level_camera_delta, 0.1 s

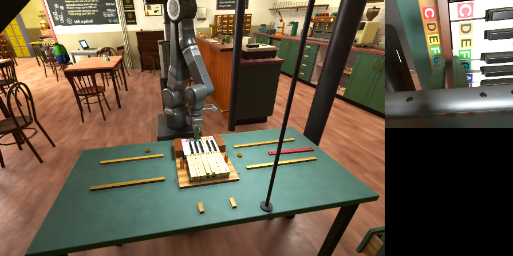R 4 523 850, 0 100 0, 16 0 -99, 11. Base. Camera 1323, -2 49 87, 100 3 0

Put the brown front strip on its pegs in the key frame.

R500500501500500500515 B500500500
